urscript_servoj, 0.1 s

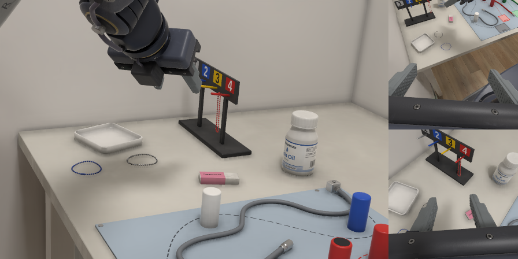R joints -12 36 23 108 76 -22 77, 534 59 159, 65 42 -63, 59 -81 8, 50. L joints -3 -71 -13 133 1 74 130, 172 252 285, 69 -39 -60, -55 -83 -9, 110. Torso joints 411. Camera 66 -697 413, 52 78 -34, 84 -53 7
servoj([-0.2121, 0.6266, 0.4096, 1.8886, 1.3211, -0.3814, 1.3500]) # right
rq_move(140) # right
servoj([-0.0528, -1.2381, -0.2280, 2.3172, 0.0229, 1.2908, 2.2628]) # left
rq_move(0) # left
set_torso([0.411])

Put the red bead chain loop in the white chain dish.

servoj([-0.2761, 0.7986, 0.4007, 1.7235, 1.2962, -0.5139, 1.4824]) # right
rq_move(156) # right
servoj([-0.0536, -1.2377, -0.2292, 2.3173, 0.0229, 1.2911, 2.2622]) # left
